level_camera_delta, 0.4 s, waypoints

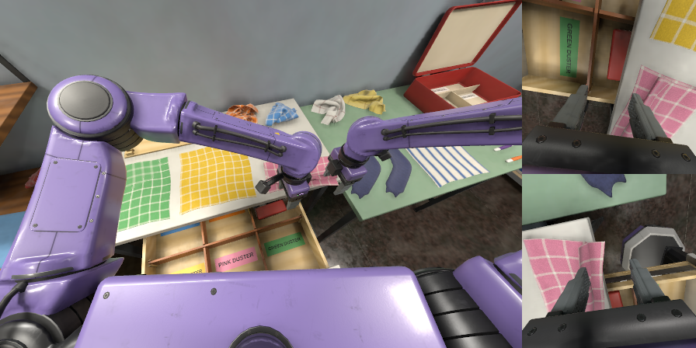R 234 489 273, 0 100 0, 28 0 -96, 60. L 81 489 226, 0 100 0, -29 0 96, 60. Base. Camera 651, 0 85 53, 100 0 0

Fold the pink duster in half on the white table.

R502500519500504500495 L491500524500504500495 B500500500
